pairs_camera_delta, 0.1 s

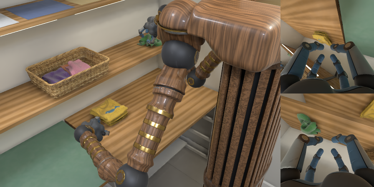R 51 -380 1784, -32 28 90, -94 1 -34, 47, tips 0 -34 179, 34 0 179, 0 33 179, -34 0 178. L -237 202 1496, 7 8 99, -19 98 -6, 37, tips 0 29 179, 29 0 179, 0 -28 179, -29 0 179. Base. Camera 1196, -3 -83 -55

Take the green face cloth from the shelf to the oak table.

R: position x=+18 y=-6 z=+20 rotation rx=+1.4 ry=-0.4 rz=-7.2 grip=+1 thumb thumb_x=+0 thumb_y=+0 thumb_z=+0 index index_x=+0 index_y=+0 index_z=+0 middle middle_x=+0 middle_y=+0 middle_z=+0 ring ring_x=+0 ring_y=+0 ring_z=+0 | L: position x=+0 y=+0 z=+0 grip=+1 thumb thumb_x=+0 thumb_y=+0 thumb_z=+0 index index_x=+1 index_y=+0 index_z=+0 middle middle_x=+0 middle_y=+0 middle_z=+0 ring ring_x=+0 ring_y=+0 ring_z=+0 | base forward=+0 left=+0 turn_left=+0.0
